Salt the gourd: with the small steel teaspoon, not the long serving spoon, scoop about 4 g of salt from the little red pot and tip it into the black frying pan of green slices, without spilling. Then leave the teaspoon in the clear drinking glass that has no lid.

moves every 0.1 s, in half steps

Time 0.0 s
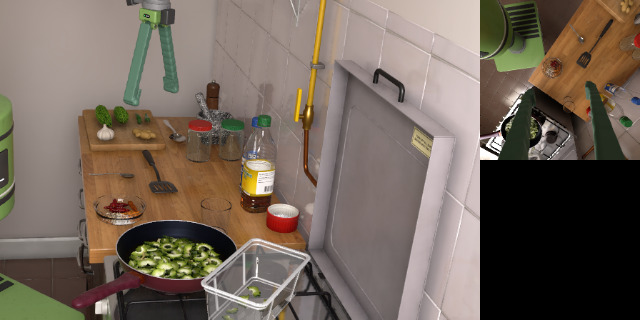C522 R459642699500600500554500584140e384505672

hold
R498504503
R496510509500500500489
R493520517502498501500
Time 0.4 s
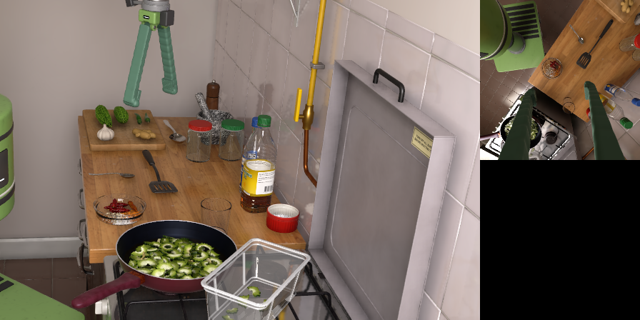C522 R459643700500600500554500584132e384506672

R490532527500494503481
R483546540502492504500
R479556552504490505481
R475566558504486505500
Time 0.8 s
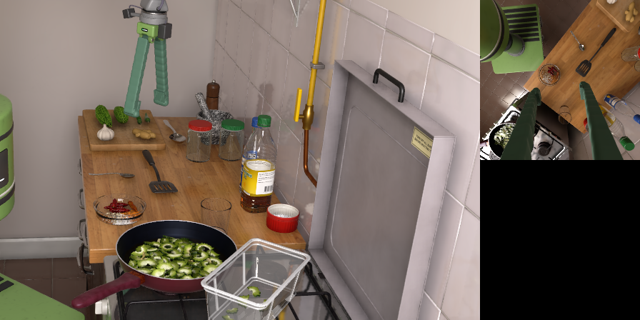C522 R455654710496600501548501588107e389509677

R473572564505484506483
R471578570505484506500
R471578570504484508481
R469578569506482509500
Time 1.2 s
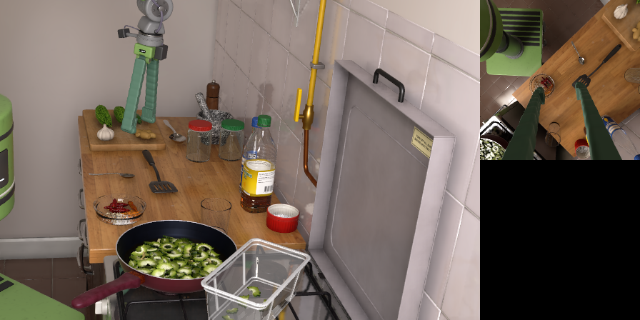C522 R448671725490599502536502593085e398517688

R472578569507482508482
R470578568506484509500
R471578570504484508486
R471578570504484508500
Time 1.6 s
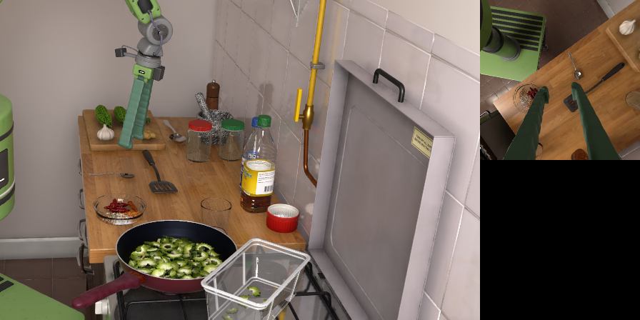C522 R442689740483599502523502597064e407529701

R470578568504482508500
R473572564504484508500
R475568561505486506500
R478558553505488506500
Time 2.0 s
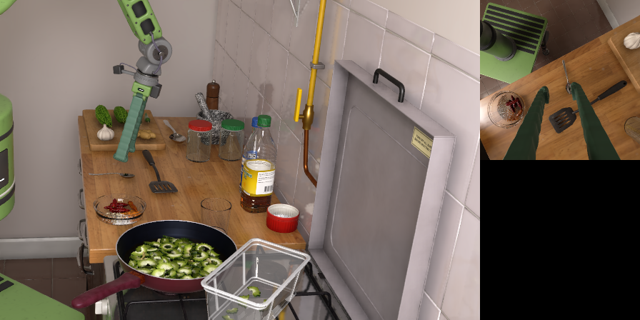C522 R436704754477597501511501599064e411544714

R482546541504490505500
R487532528503492502500
R491520519
R497510510502498501500
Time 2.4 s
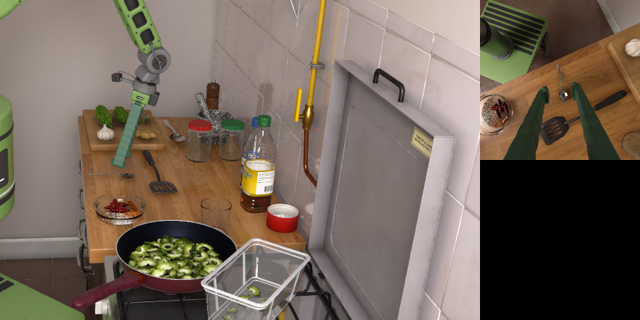C522 R433711759475597501506501600064e412552720

R499504504
hold
hold
hold
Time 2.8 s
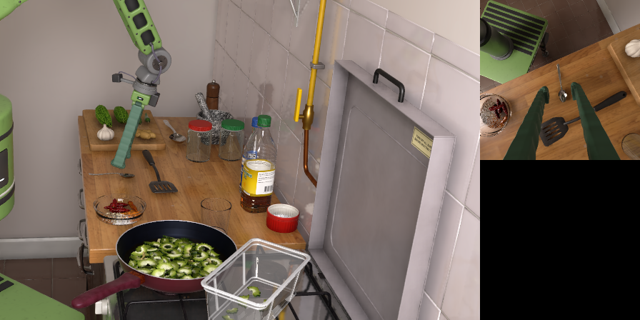C522 R433711760474597501506500600064e413553720

R500502500500500500472
R493506502
R483512503500498500464
R472524507500496500500
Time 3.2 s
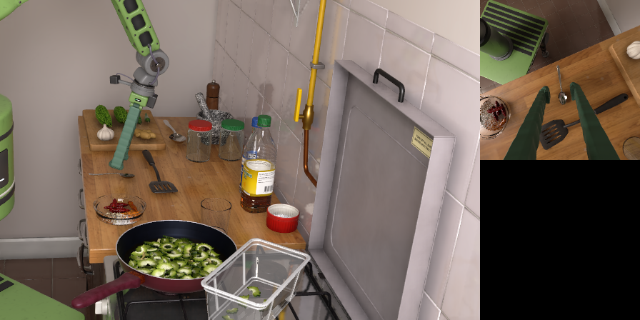C522 R431713760474597501505500600054e412554721

R467532508500496500500
R472536507500496500500
R482536504
R492532501
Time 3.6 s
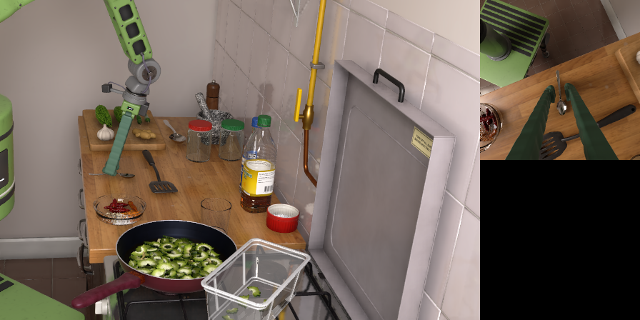C522 R426721762474597500503501600028e411558725

R497524500
R500514500
R500508500
hold
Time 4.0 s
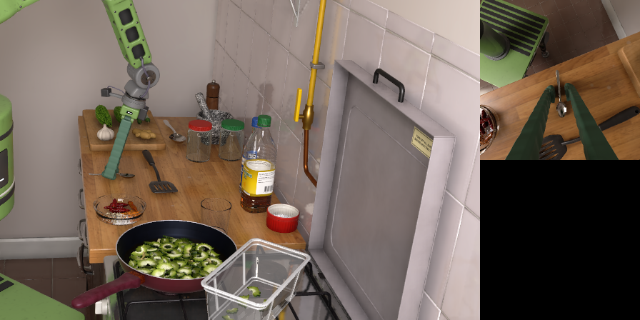C522 R426723762474597500503500600028e412560726

R500506500500500500500
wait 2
R501504498500500500490
R501502498500500500490
R502500497500502500490
hold
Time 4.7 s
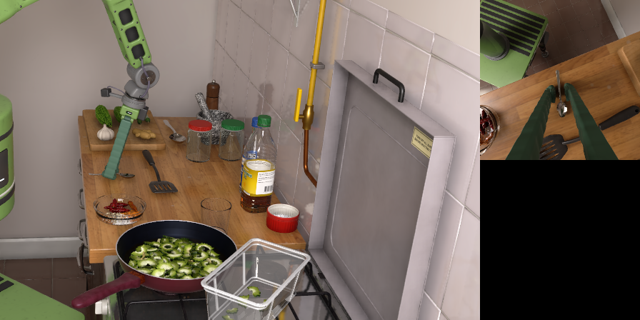C522 R426723761474597501504500600022e412560725

R501500498500502500475
hold
hold
hold
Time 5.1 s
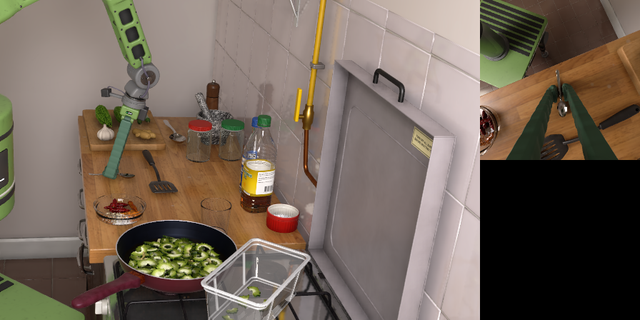C522 R426723761474597501504500600011e412560725

hold
hold
hold
hold
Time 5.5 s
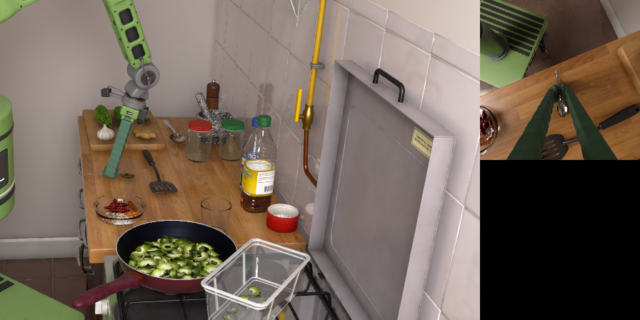C522 R426723761474597501504500600004e412560725

hold
R500498500
R500494500
R500488497
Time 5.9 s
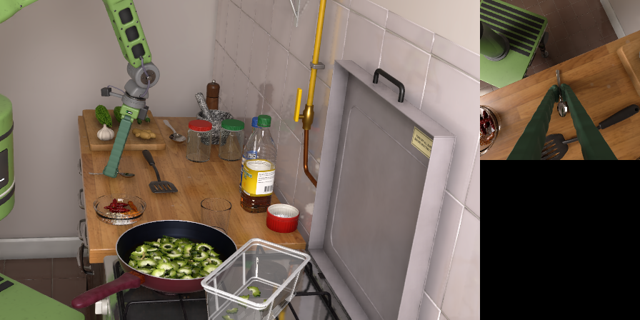C522 R426722761474597501504500600004e412560725

R501478488500498500500
R502468474
R502462457500494500500
R502458440500490500500
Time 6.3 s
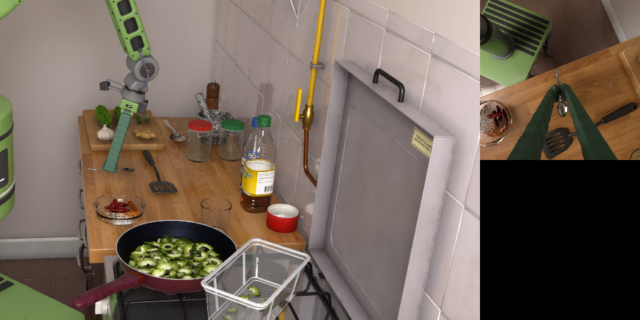C522 R426715754475597501501499600004e411553721

R503460421497486500500
R503466408497484500500
R505474402498480499500
R504480399497478498500
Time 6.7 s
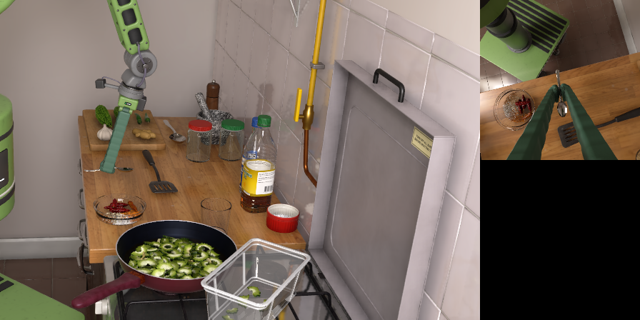C522 R427708734476597498488499599004e412542710

R503484398497478498500
R505488398497478498500
R507492396497478498500
R505496398497478498500
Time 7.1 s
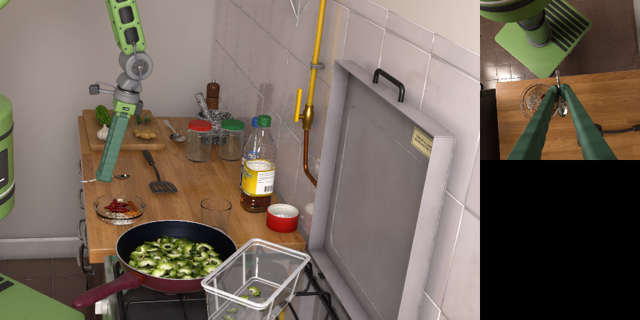C522 R428705711478597495472499596004e414536699

R507498399500480497500
R507502396498478499500
R507504396497478498500
R508508397498478496500
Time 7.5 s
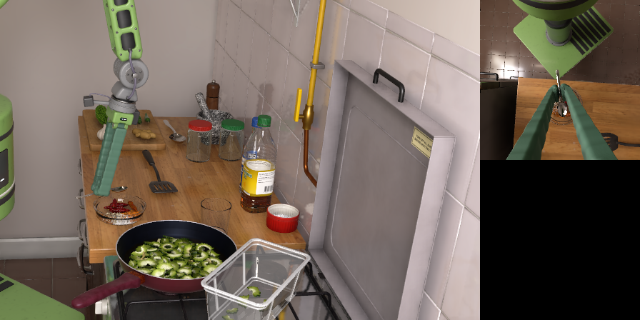C522 R429706689481598492457499590004e418533687

R508512397498478496500
R510516398497478498500
R508522404497480498500
R509528410498482499500
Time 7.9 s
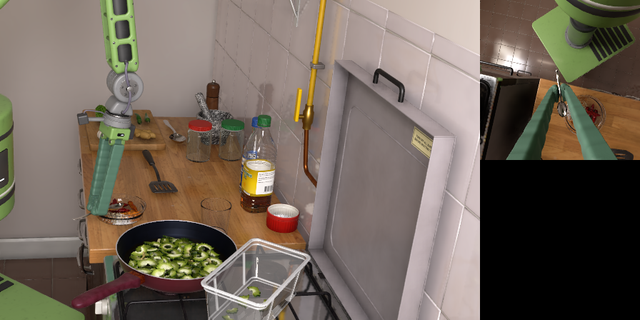C522 R431710667484598490444499583004e423534673

R508532424500484497500
R506530440498486496500
R503522462497490498500
R503514480
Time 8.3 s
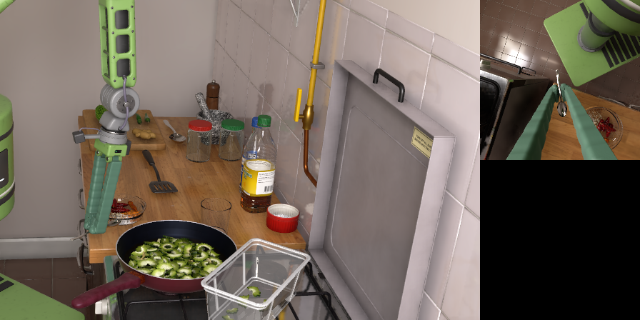C522 R432715656486598489437500578004e428538664

R504508491
hold
hold
hold
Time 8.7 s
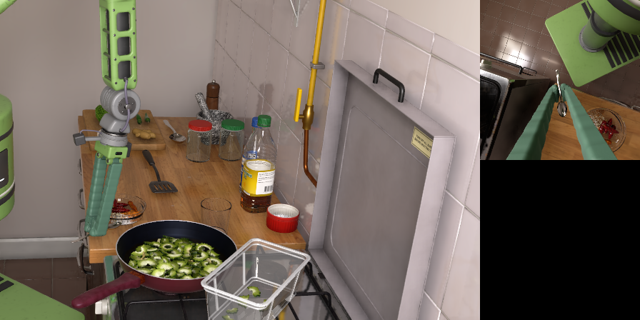C522 R432716655486598488437500578004e428539664

R500506500
R500512500
R502518501499500502500
R502524501
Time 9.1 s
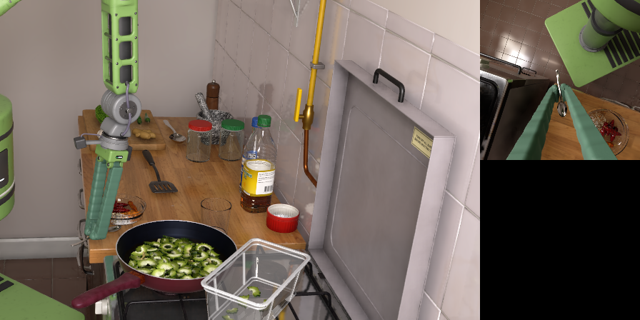C522 R432719655485598488437500578004e430542664

R502524501
R501518498
R500512500
R500506500500500500510
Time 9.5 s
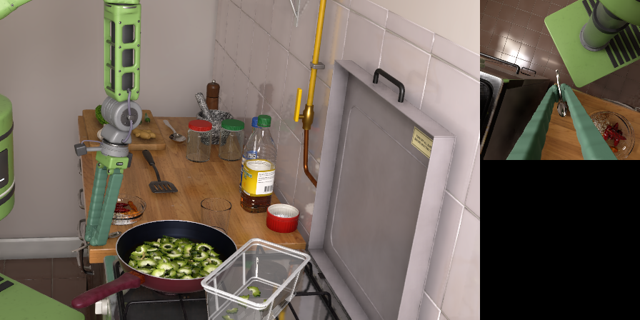C522 R432723655485598488437500578004e433546664

R500502500499500502507
hold
hold
hold
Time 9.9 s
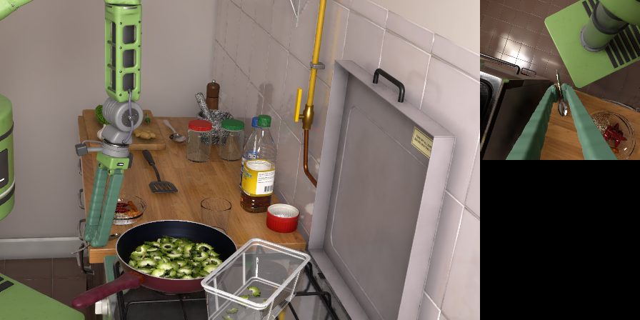C522 R432723655484598487437500578013e433546665

hold
hold
R500494500
R500484500500500500511
R500470497500504500500
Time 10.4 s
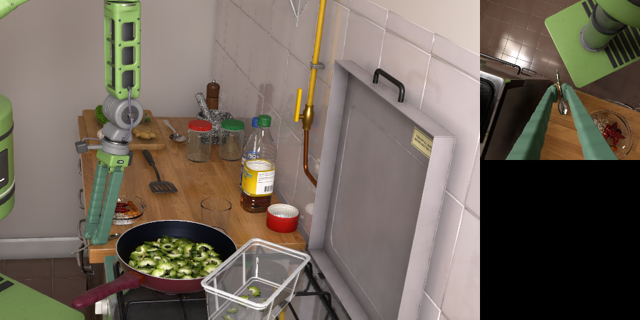C522 R432720655484598487437500578013e432545665

R496460495499510502500
R490462490498524506500
R485468487499540512500
R481480486504556518500
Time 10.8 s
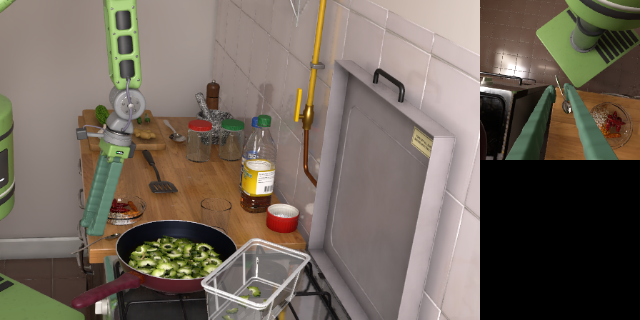C522 R430713653476597491457497590024e428539661

R477492488509568521500
R477500491512572521500
R480504493515572521500
R482506494519570521500
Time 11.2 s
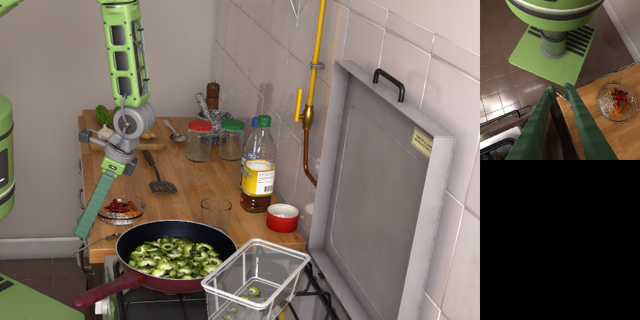C522 R425713651463591518511485598024e430543644

R486506492523570519500
R488506493526570519500
R486506495527570517500
R489506495528568516500
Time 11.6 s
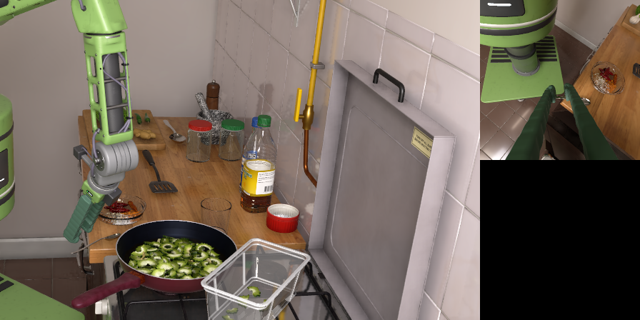C522 R422714650470579553561473574024e429553619

R489508495528568516500
R492508494529568514500
R494508495531568512500
R494508495532568514500
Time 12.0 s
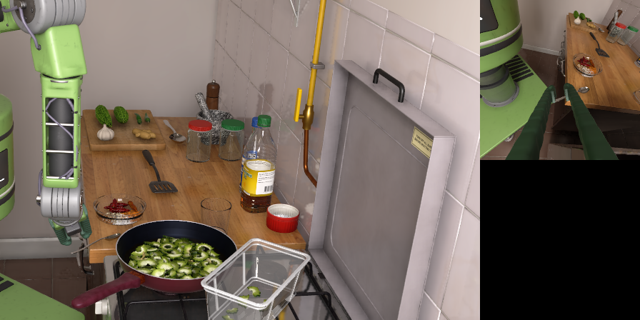C522 R421716649498562579591469527024e419566593

R492508494533568512500
R496508492533568512500
R496510492535566510500
R496512492533566509500
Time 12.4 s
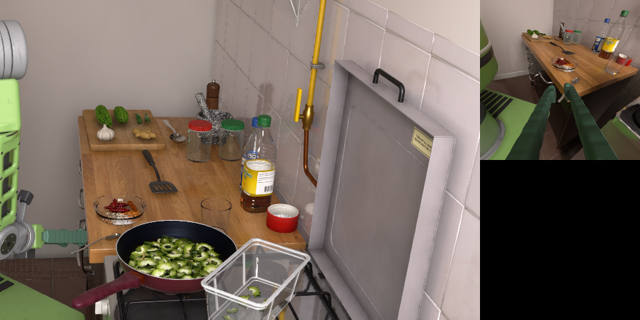C522 R420718647536541584593478471024e399585570

R496512492533566509500
R498514493533562509500
R500518493531558508500
R505524496522544507500
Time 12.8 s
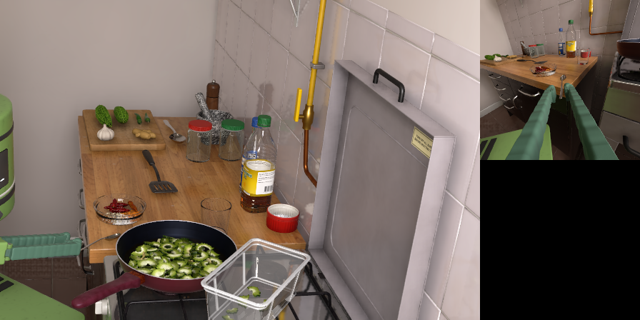C522 R420721645569525568570496429024e374608557

R509528504515530503500
R515528511506514502500
R516524512502504501500
R513518509
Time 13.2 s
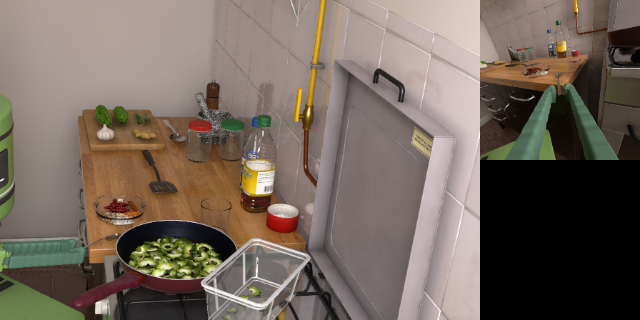C522 R423727647575522562563500423024e370619558

R507512508
R503504502
hold
hold
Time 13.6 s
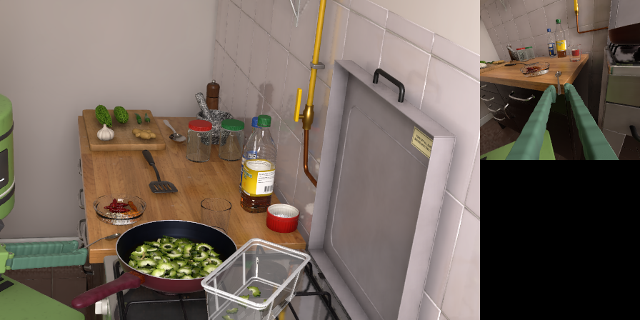C522 R423728648575523562564500423024e372621559

hold
R500500500497502498496
R500500500492502494493
R499498502485502489500
R500498500481504486500
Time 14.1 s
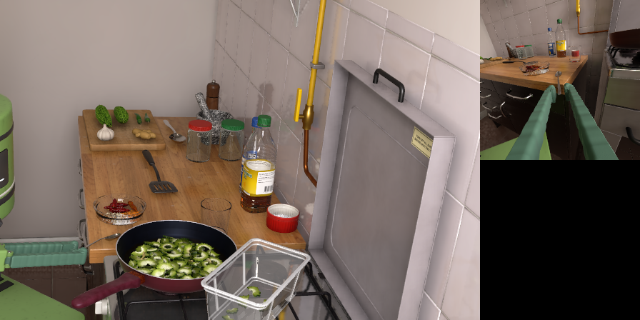C522 R423728648577523560562492422024e370621558

R500498500485504487500
R500498500490502490500
R500500500
hold
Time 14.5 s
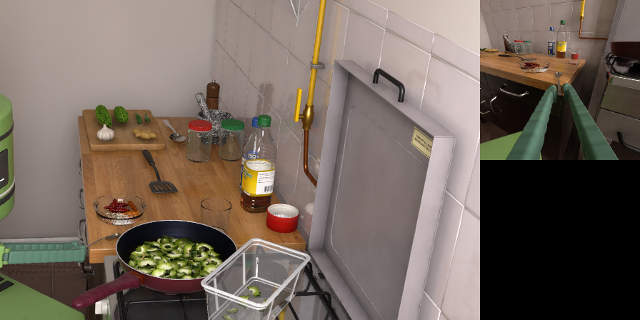C522 R423727648580522556560481422017e368623558

hold
R500500500500500500483
hold
hold
hold
